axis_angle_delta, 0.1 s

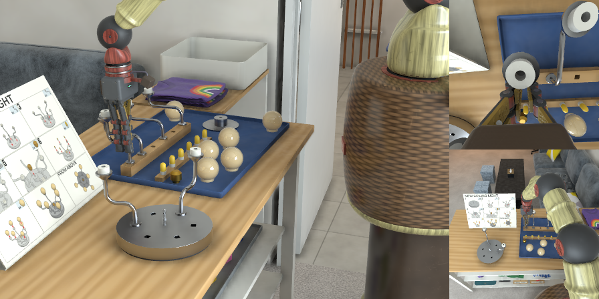R 733 -49 942, -6 2 -100, -34 -94 0, 9. Base. Camera 436 1673 1602, 3 -93 -36, -100 -3 0

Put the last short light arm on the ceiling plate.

position: 0.0 0.0 0.1; gripper: 0.0
base: 0.0 0.0 0.0
